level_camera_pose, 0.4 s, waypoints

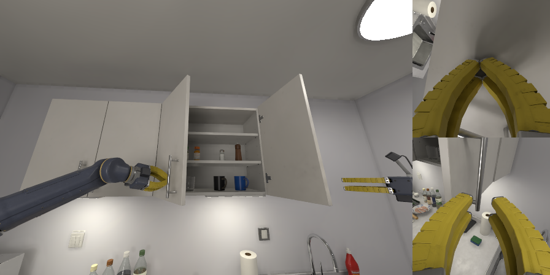R 548 23 566, -58 0 82, 82 0 58, 27. L -188 16 679, 65 17 74, -21 -89 40, 0. Camera 1583, 0 -28 96, 100 0 0
R637506391442500582582500558027 L453504420565517574479411540000

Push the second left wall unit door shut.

R642513374452500588588500548080 L464504429556517581474411537000
